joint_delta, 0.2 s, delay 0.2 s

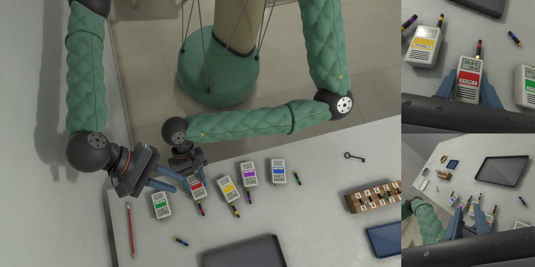R joints 69 -12 -58 55 98 -75 147, 807 447 258, -34 75 -57, 92 14 -37, 22. L joints 30 49 -41 108 12 -104 -85, 754 466 20, 31 61 -73, 89 -45 0, 44. Torso joints 649. Camera 844 560 923, -25 -21 -95, -65 76 0

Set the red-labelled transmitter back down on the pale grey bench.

R500500500499500500500500 L501499498498499498498516
